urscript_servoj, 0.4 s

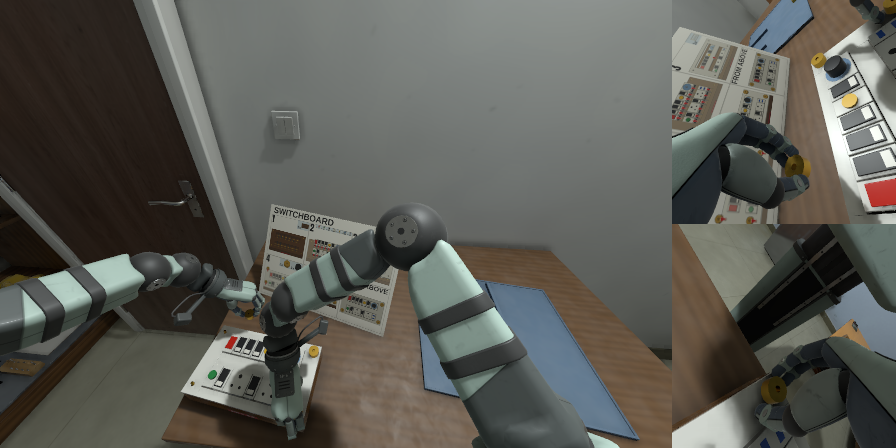R joints 120 -2 50 103 25 -54 -149, 303 16 844, 0 0 -100, -100 9 0, 29, tips 12 18 104, 20 61 105, 6 60 105, -9 34 56. L joints 117 31 45 88 21 -40 -103, 523 109 885, 0 0 -100, -1 100 0, 17, tips 12 -24 104, 19 -54 105, 5 -53 105, -9 -36 47. Torso joints 664. Base. Camera 140 -22 1413, 78 -21 -59, -26 -97 0
servoj([2.0883, -0.0429, 0.8691, 1.8035, 0.4284, -0.9475, -2.5984]) # right
rq_move(162) # right
set_thumb([0.012, 0.018, 0.104]) # right
set_index([0.020, 0.061, 0.105]) # right
set_middle([0.006, 0.060, 0.105]) # right
set_ring([-0.009, 0.034, 0.056]) # right
servoj([2.0490, 0.5371, 0.7939, 1.5341, 0.3658, -0.6977, -1.7995]) # left
rq_move(202) # left
set_thumb([0.012, -0.024, 0.104]) # left
set_index([0.019, -0.054, 0.105]) # left
set_middle([0.005, -0.053, 0.105]) # left
set_ring([-0.009, -0.036, 0.047]) # left
set_torso([0.664])
set_base([0.000, 0.000, 0.0000])

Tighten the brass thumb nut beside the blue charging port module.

servoj([2.1895, -0.2743, 0.7893, 1.7197, 0.4347, -1.1147, -2.9723]) # right
rq_move(201) # right
set_thumb([0.012, 0.024, 0.104]) # right
set_index([0.020, 0.054, 0.105]) # right
set_middle([0.006, 0.056, 0.105]) # right
servoj([2.0471, 0.5320, 0.7953, 1.5280, 0.3661, -0.7003, -1.7975]) # left
rq_move(249) # left
set_thumb([0.013, -0.040, 0.099]) # left
set_index([0.018, -0.045, 0.103]) # left
set_middle([0.005, -0.047, 0.103]) # left
set_base([0.000, 0.000, -0.0001])
